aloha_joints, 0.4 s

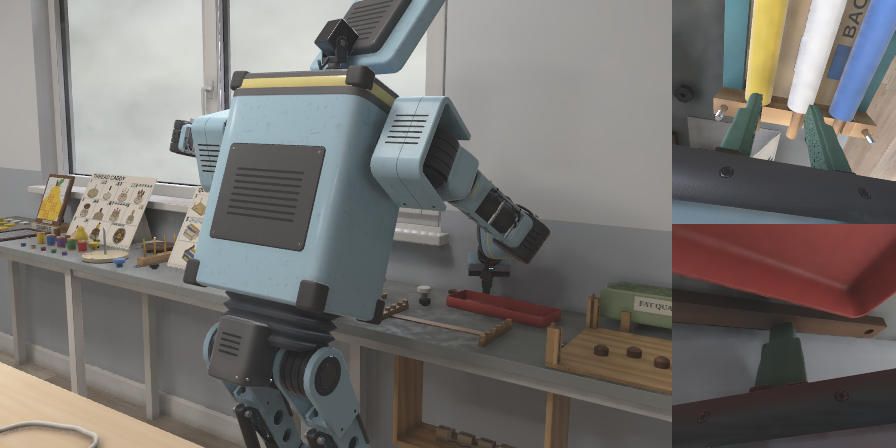R joints 74 20 -66 65 49 -55 11, 656 -116 787, 44 24 -87, -50 87 -1, 0. L joints 121 72 -112 119 -93 78 -45, 401 363 933, 0 0 -100, -100 3 0, 40. Torso joints 457. Base. Camera -1101 -873 1274, 80 58 -16, 59 -81 1
[2.111, 1.265, -1.961, 2.083, -1.624, 1.357, -0.784, 0.36, 1.295, 0.348, -1.143, 1.129, 0.860, -0.959, 0.199, 0.00, 0.457, 0.000, 0.000, 0.000]

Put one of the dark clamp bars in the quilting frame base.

[2.111, 1.264, -1.961, 2.083, -1.624, 1.357, -0.783, 0.36, 1.280, 0.387, -1.134, 1.158, 0.872, -0.955, 0.182, 0.00, 0.457, 0.000, 0.000, 0.000]
